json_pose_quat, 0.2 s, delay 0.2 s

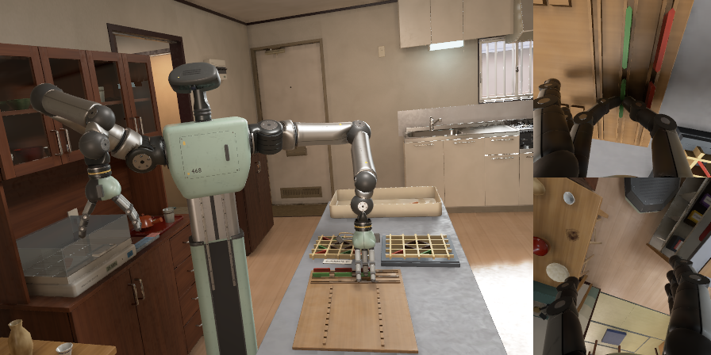R 445 -327 356, 0 0 -100, 0 100 0, 126, tips 0 -75 145, 23 74 147, 0 74 147, -23 74 147. L 372 461 33, 10 -5 -99, -90 43 -11, 0, tips 0 9 144, 23 -89 139, 0 -8 146, -23 -86 142. Base. Camera 1659 -128 687, -96 20 -20, 23 97 -11
{"right": {"position": [0.445, -0.327, 0.356], "rotation": [0.001, 0.000, -1.000, 0.000], "gripper": 0.126, "thumb": [0.000, -0.075, 0.145], "index": [0.023, 0.074, 0.147], "middle": [0.000, 0.074, 0.147], "ring": [-0.023, 0.074, 0.147]}, "left": {"position": [0.372, 0.461, 0.033], "rotation": [0.028, -0.533, 0.844, -0.049], "gripper": 0.000, "thumb": [0.000, 0.009, 0.144], "index": [0.023, -0.089, 0.139], "middle": [0.000, -0.008, 0.146], "ring": [-0.023, -0.086, 0.142]}, "base": [0.000, 0.000, 0.000]}

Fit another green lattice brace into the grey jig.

{"right": {"position": [0.445, -0.327, 0.357], "rotation": [0.000, 0.000, -1.000, 0.000]}, "left": {"position": [0.368, 0.467, 0.058], "rotation": [0.027, -0.524, 0.850, -0.050], "thumb": [0.000, -0.010, 0.134], "index": [0.023, -0.085, 0.142], "middle": [0.000, 0.022, 0.128], "ring": [-0.023, -0.090, 0.140]}}
